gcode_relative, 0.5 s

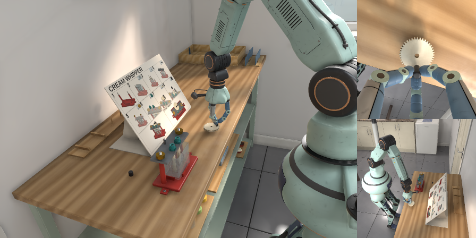R 364 -234 879, 0 -1 -100, -14 -99 1, 7, tips 0 -13 146, 12 7 146, -8 4 146. Base. Camera 96 679 1421, 38 -79 -49, -91 -40 -7

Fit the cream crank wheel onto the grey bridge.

G91 G1 X22.3 Y49.1 Z55.2 A-0.2 B0.4 C15.5 S0.0
